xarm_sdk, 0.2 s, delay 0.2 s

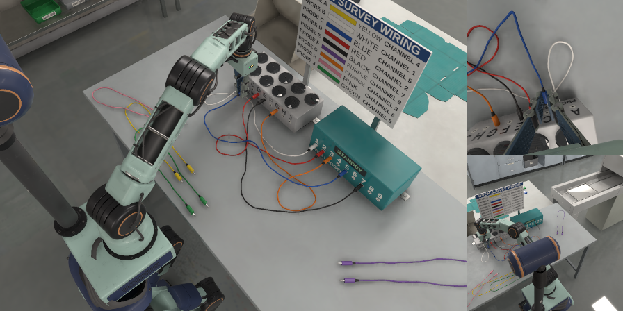R 613 226 58, 0 1 -100, 0 100 1, 10. Base. Camera -9 -526 1134, 33 43 -84, 78 -63 -2
arm.set_servo_cartesian([612.9, 225.6, 58.0, 179.6, 0.1, 179.8])
arm.set_gripper_position(63)
base.move(0.0, 0.0, 0.0)

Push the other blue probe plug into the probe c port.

arm.set_servo_cartesian([616.4, 222.6, 56.8, 180.0, 0.2, 179.8])
arm.set_gripper_position(0)
base.move(0.2, 0.0, 0.0)
